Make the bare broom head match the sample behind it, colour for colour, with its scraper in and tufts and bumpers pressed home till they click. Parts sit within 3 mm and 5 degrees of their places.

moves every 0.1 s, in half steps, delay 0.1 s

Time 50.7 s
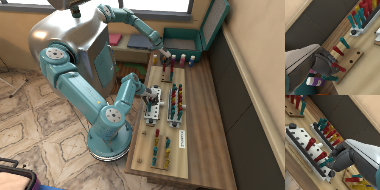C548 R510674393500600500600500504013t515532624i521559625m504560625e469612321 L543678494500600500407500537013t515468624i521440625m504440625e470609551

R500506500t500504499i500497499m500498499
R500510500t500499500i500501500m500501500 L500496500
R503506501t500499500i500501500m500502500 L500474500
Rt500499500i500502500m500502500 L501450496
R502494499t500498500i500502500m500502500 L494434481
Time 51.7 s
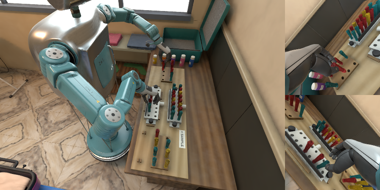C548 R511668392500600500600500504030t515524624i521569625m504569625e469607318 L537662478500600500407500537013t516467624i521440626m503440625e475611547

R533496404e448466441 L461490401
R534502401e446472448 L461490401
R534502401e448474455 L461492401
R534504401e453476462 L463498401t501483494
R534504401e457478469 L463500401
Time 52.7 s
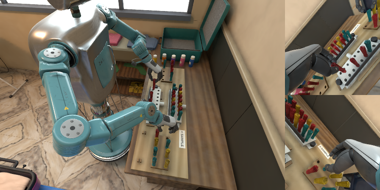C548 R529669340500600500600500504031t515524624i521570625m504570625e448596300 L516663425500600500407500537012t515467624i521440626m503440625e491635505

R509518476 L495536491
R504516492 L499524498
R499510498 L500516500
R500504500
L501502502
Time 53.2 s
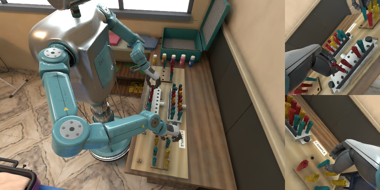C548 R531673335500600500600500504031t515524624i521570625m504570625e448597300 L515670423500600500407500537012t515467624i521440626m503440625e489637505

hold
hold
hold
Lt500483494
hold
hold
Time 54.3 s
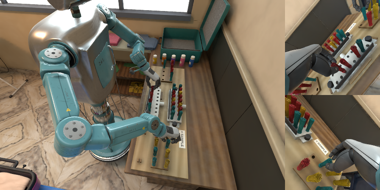C548 R531677335500600500600500504021t515528624i521564626m504564625e449600301 L515672423500600500407500537012t515467624i521440626m503440625e489637505

Rt500503500i500494500m500495500 L498518501
Rt500499500i500499500m500495500 L500512500
Rt500501500i500498499m500499500
Rt500508498i500494498m500499499
Rt501515496i499491497m500498498
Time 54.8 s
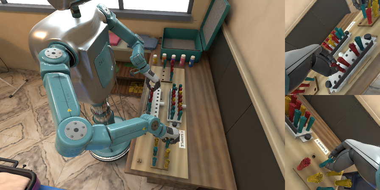C548 R531678335500600500600500504017t515528625i521559626m504559626e449600301 L515675423500600500407500537012t515467624i521440626m503440625e488638505

Rm500496498 Lt501487496i500510496m501504498
Ri499491497 L500506500t500496499i500503499m500502499
R500496500t501513496i500490497m501495498 L500510500t500501500i500499500m500499500
R500476500t501514496 Lt500501500i499498500
R501450502e493472492 L502502499t500501500i500498500m500498500
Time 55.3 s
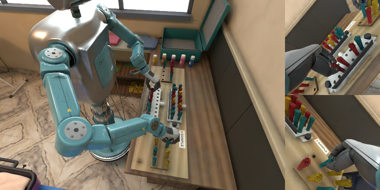C548 R531678335500600500600500504014t515530624i521558626m504559625e449600301 L515676423500600500407500537015t514469624i521439626m503439625e488639505

R498432515e495466491 L502494499t500502500i500498500m500498500
R496426533t501515496e498470494 L502484499t500506500i500493500m500493500
R490440562i499490496e511482503 L503466501t500507500i500493500m500493500
R488460588t502516495i498489496e527496513 L508454506t501504500
R487472598t502517495m500494498e537502518 L529464531t501502500m501498500
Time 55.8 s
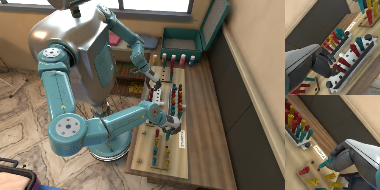C548 R530661345500600500600500504013t515530624i522558626m504559625e450593301 L516671423500600499407500537029t514475624i521431626m503431625e490636505

R487472598t502518494i499488495e545498524 L551480557
R487472600 L562492571
R485474601m500494497 L565500574
R485474599 L566504576
R485472599e562496552 L566504576
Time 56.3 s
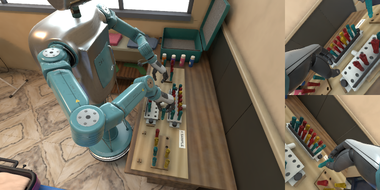C548 R526653372500600500600500504013t515531624i522558625m504559625e465594310 L530667439500600500407500537031t515476624i521430626m504430625e489629521

R485472599e562492558 L566504576
R485474599e560496563 L565504574500500500500
R487474598e559494569 L565504574
R487472598 L563506573
R487472600 L549512556
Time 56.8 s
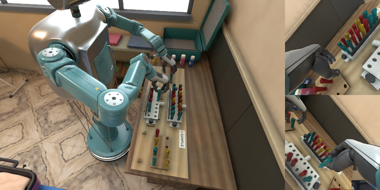C548 R522646399500600500600500504013t515531624i522558625m504559625e481592329 L548668460499600500407500537031t515476624i521430626m504430625e487621532

R485476601 L533516538
R485486599502500499500e538496595 L517518520
R484502597e531500591 L506516506
R487532579 L500510500
R493562557
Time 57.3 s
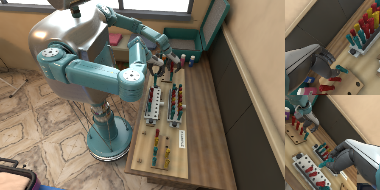C548 R518643425500600500600500504013t515531624i522558625m504559625e490593352 L554672467500600500407500537031t515476624i521430626m504430625e486620533

R496584533 L500500500
R497594518
R499582509e492542513
R499562504e494528508
R500540500
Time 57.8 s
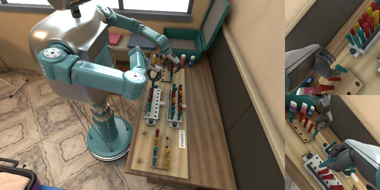C548 R517664432500600500600500504013t515531624i522558625m504559625e489605359 L554672467500600500407500537031t515476624i521430626m504430625e486620533

R499526498
R499514498
R500506500
hold
hold
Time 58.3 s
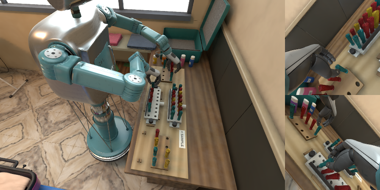C548 R517670432500600500600500504013t515531624i522558625m504559625e489607359 L554673467500600500407500537031t515476624i521430626m504430625e486621533

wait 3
R498504501
R498508501
R498510501
R498512501
R500516500
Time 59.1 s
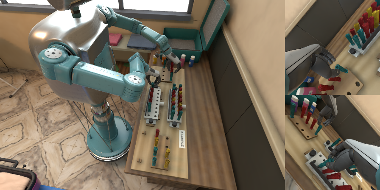C548 R517672433500600501600500504013t515531624i522558625m504559625e488608359 L554673467500600500407500537031t515476624i521430626m504430625e486621533

R500518500
R500512500
hold
hold
R500506500t502514496i499491497m501496498
R500510500t501505499i499497499m500498499
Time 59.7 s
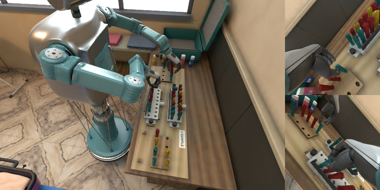C548 R517674433500600500600500504013t515531624i522558625m504559625e488610360 L554673467500600500407500537031t515476624i521430626m504430625e486621533

Rt500499500i500501500m500501500
R503500501t500499500i500501500
R503494501t500498500i500501500m500502500
R504484499t500498500i500502500m500502500
R503464497t500495500i500507500m500507500e506476494
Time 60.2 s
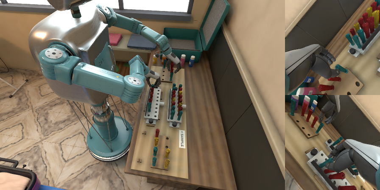C548 R517675433500600501600500504018t516528624i522560626m504561625e488610360 L554673467500600500407500537031t515476624i521430626m504430625e486621533

R500452487t500494500i500509500m500508500e508468485
R504462453t500496500e500472452
R507482414t500499500e489478418
R509494395t500501500e478482402
R508500391e469482401
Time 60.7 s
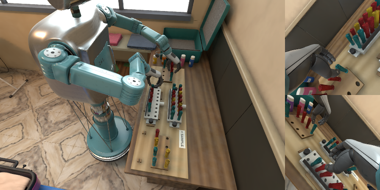C548 R518666423501600501600499504031t515523624i522569626m504569625e488604349 L554673467500600500407500537031t515476624i521430626m504430625e486620533

R508500393e460484406
R509500395e455480409
R508502393e448480414
R508502393e443480419
R508502393e439480427
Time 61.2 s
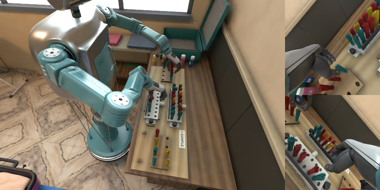C548 R521667390501600501600499504031t515524624i522569626m504569625e473598319 L554672467500600500407500537031t515476624i521430626m504430625e486620533

R508502393e438480436
R508502393e436480442
R508504393e436482449
R508504393e438482456
R508502393
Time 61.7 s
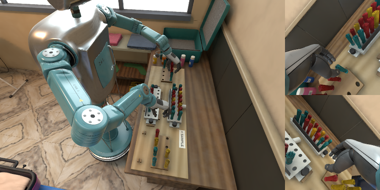C548 R523667361500600501600500504031t515524624i522569626m504569625e455593304 L554673467500600500407500537031t515476624i521430626m504430625e486621533

R509502395
R509502395
R508502393
R508502393
R508504393e476484491
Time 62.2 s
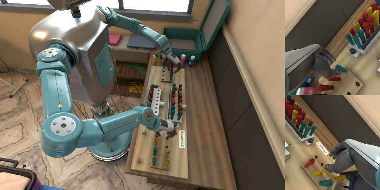C548 R525668332500600501600500504031t515524624i522569626m504569625e442589297 L554673467500600500407500537031t515476624i521430626m504430625e486620533

R510506396
R508510418
R504516446
R502518472
R501516489
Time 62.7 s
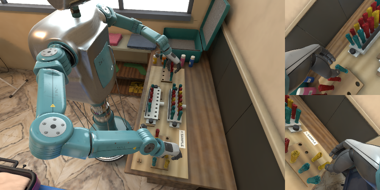C548 R527671311500600501600500504031t515524624i522569626m504569625e441588296 L554673467500600500407500537031t515476624i521430626m504430625e486620533

R501510497
hold
hold
hold
hold
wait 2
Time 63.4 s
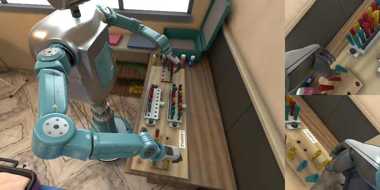C548 R527672310500600500600500504031t515524624i522569626m504569625e441589297 L554673467500600500407500537031t515476624i521430626m504430625e486620533

R500516500t500505500i499494500m500495500 L500514500t500495500i500506500m500505500
R500530500498500501500 L500528500502500499500
R502530499t500505500i500493500m500495500 L499530498t500495500i500506500m500505500
R502520499t500504500i500493500m500495500 L500520500t500496500i500506500m500505500
Rt499504500i500493500m500495500 L498510501t500496500i500506500m500505500
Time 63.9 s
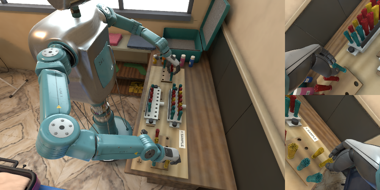C548 R527678310500600500600500504018t516529624i521561626m504563625e443591298 L554678467500600501407500537019t515470624i521437626m504436626e485622532

Rt499504500i500493499m500495500 Li500506500m500505500
Rt500501500i500497499m500499500 Lt500501500i500501499m500506500
R500502500t501508498i500494498m501498499 Lt500496499i500504498m500501499
Rt502516495i499491497m501496498 Lt501488497i499508497m500502498
Rt502520493i499488495m500494497 Lt501484495i499509497m500502498
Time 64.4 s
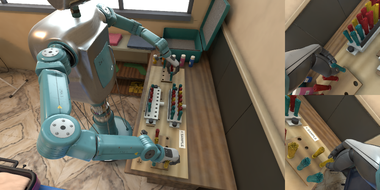C548 R527678310500600500600500504013t515531625i521558626m504560626e443591298 L554678467500600501407500537014t515470624i521441625m504440625e485623532

Ri499488495m500494497 Lt501486496
Rt502519494i499487495m500493497 Li500510497m500504498
R500494500t502516495i499489496
R500472500t502513496i499491497m501495498 Lt501486496
R500446500
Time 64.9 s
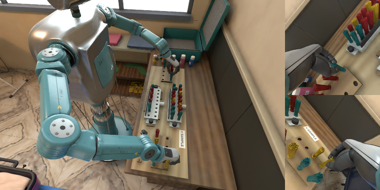C548 R527676310500600500600500504012t515532624i521557626m504560625e442590297 L554678467500600501407500537013t515469624i522441626m504440625e485623532

R498418507e478464490
R497398516m500495498 Lt502485495i499510496
R496392526t502515496i499490497 Li499511496
R495398539t502516495i499489496m500494498 Lt502484495m500505498
R492424563t502518494i499488495
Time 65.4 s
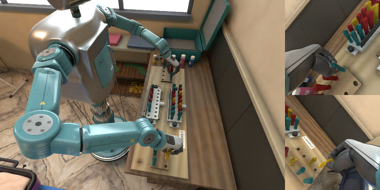C548 R526650316500600499600500504012t515531624i521557626m504560625e435582295 L554678467500600501407500537013t515469624i522441625m504440625e485623532

R488454588t502519494i499487495m500493497 Li498511496
R486478603e525484507
R486492609 Lt502483495i499512496m501505498
R484498610
R485498612 Lt502482494
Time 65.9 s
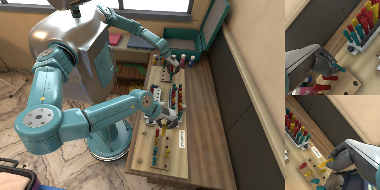C548 R522644343500600499600500504012t515532624i521557626m504560625e442579297 L554678467500600501407500537013t515468624i522441626m504440625e485623532

R485496612
R485496612e572490536
R482498610e577488545
R483498612e579492551
R485496612e583496564
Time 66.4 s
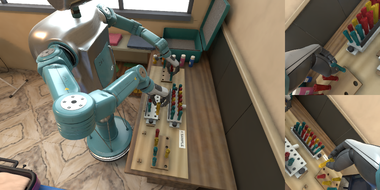C548 R518643370500600499600500504012t515532624i521557626m504560625e457577305 L554678467500600501407500537013t515468624i522441626m504440625e485623532

R485496612e581496573 L500500500e503494503
R484498610e578502581
R485502607e571504585
R487526594e560520584
R490552574e545534572
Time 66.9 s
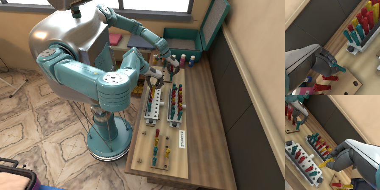C548 R514644402500600499600500504012t515532624i521557626m504560625e482578330 L554678467500600501407500537013t515468624i522441626m504440625e486622532

R492582547e529556554
R495598525e516564531
R499588509502498499500e505556515
R499568503 Lt503482494i498513495
R498544501
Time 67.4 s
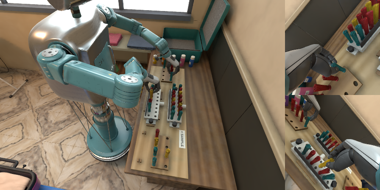C548 R513666409500600500600500504012t515532624i521557626m504560625e486592339 L554678467500600501407500537013t515468624i522441626m504440625e486622532

R500526500t503516495i499490496m501494498
R500514500t503514496i499491497m501495498
R500508500
Ri499491497
hold
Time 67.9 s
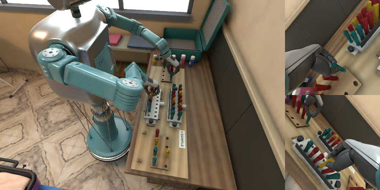C548 R513670409500600500600500504012t516531624i521557626m504560625e486595339 L554678467500600501407500537013t516468624i521441626m504440625e486622532

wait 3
R501502502
R501506502
R501508502
R500512500
R500516500
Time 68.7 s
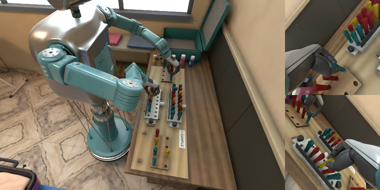C548 R513672409500600500600500504012t516531624i521557626m504560625e486597339 L554678467500600501407500537013t516468624i521441626m504440625e486622532

R500518500
R500512500
hold
hold
hold
R500506500t501507498i500495498m500497499
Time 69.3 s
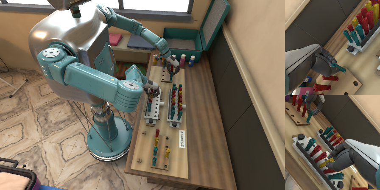C548 R513674409500600500600500504012t516531624i521557626m504560625e486599340 L554678467500600501407500537013t516468624i521441626m504440625e486622532

R500510500t500501500i500499500m500499500 L500496500
R500508500t500499500i500501500m500501500 L500474500
R502502499t500499500i500502500m500502500 L497450497
R502494499t500498500i500502500m500503500 L478442484
R502484499t500498500i500503500m500503500e504482499 L456446466
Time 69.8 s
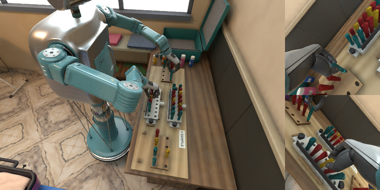C548 R513675409500600500600500504017t516529625i522560626m504562626e485599340 L552670466500600501407500537013t516468624i521441626m504440625e486619534

R501464497t500493500i500511500m500508500 L436460449
R503452489t500495500 L423476440
R510462453 L415486436
R516480416e465468427 L416490434
R518494396i500500499e453470418 L416496434
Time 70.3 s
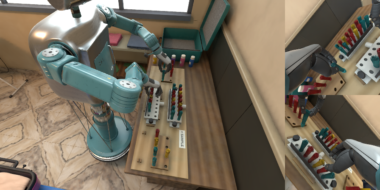C548 R515667402500600500600500504032t516523625i522570626m504570626e484593335 L534663452500600500407500537013t516468624i521441626m504440625e487622531

R519500393 L420504437
R520502395 L440520454
R519502393 L466532473
R519504393e437482440 L484532488
R519504393t500501500e443478453 L494524495
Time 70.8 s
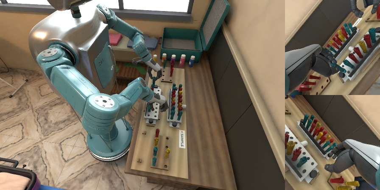C548 R520667370500600500600500504032t516523625i522570625m504570626e466586310 L518668440500600501407500537013t516468624i521441626m504440625e487632521

R520502395 L500514500
R520502395 L501508502
R519504393e443502465
R517504394e449504472
R517504394e458508480
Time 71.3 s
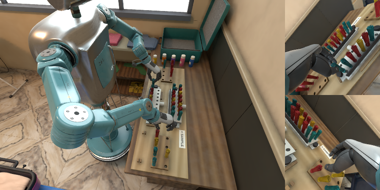C548 R526668341500600500600500504031t516524625i522570625m504570626e451584301 L518670440500600501407500537013t516468624i521441626m504440625e486633521

R518504398e471504486
R515512420e486502494 Le504494501
R511516446e491510497
R506518473e496514499
R501516489e500514500
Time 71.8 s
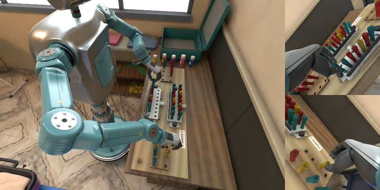C548 R529671323500600500600500504031t516524625i522570625m504570626e446586299 L518670440500600501407500537013t516468624i521441626m504440625e486632521

R501510497
hold
R500500500
hold
hold
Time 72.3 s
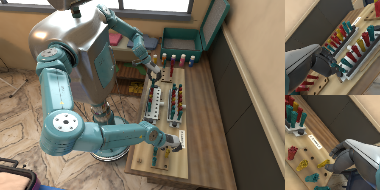C548 R529673323500600500600500504031t516524625i522570625m504570626e446588299 L518670440500600501407500537013t516468624i521441626m504440625e486632521

hold
R500514500t499506500i500496501m500494500 L499504496
R502528499 L498506494
R502528499t500506500i500495500m500494500 L501510496
R500520500t500505499i499493499m500494499 L501512497
Rt500505500i500493500m500494500 L500516500
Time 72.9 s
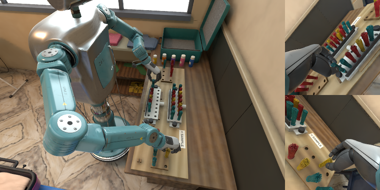C548 R529677322500600500600500504019t515530625i522565626m504564626e448590299 L518672439500600501407500537013t516468624i521441626m504440625e486633520

Rt500502500i500494500m500494500 L498518501
R500502500t500504499i500498499m500499499 L500512500
R500502500t501512496i499495497m500498498 L500504500
Rt502519493i499492496m500497497
Ri499490496m500495497
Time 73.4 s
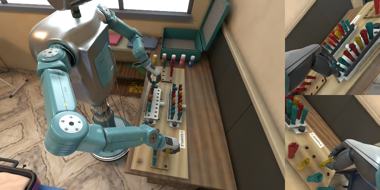C548 R529678323500600500600500504014t515533624i521561625m504561625e448590299 L518674439500600501407500537013t516468624i521441626m504440625e485634520

Rt501517494i499488496m501493497 L500502500t502486496i499510497m500504499
Rt501516495 L500506500t501495499i500503499m500501500
R500496500m501493498 L500508500t500501500i500499500m500499500
R500472500 L500506500t500501500
R499446504 L502502499t500502500i500499500m500498500
